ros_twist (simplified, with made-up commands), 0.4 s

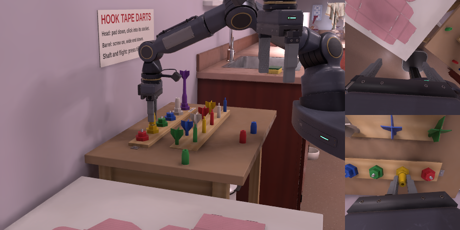R 611 -286 904, 0 0 -100, 39 92 0, 21. L 431 271 1139, 0 0 -100, 0 -100 0, 110. Camera 780 1034 1266, -17 -95 -26, -98 18 0

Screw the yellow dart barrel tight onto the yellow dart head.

right_twist: {linear: {x: 0.000, y: -0.001, z: 0.000}, angular: {x: 0.00, y: 0.00, z: -0.01}}
right_gripper: {position: 0.031}
left_twist: {linear: {x: -0.001, y: -0.001, z: 0.001}, angular: {x: 0.00, y: 0.00, z: 0.00}}
left_gripper: {position: 0.110}
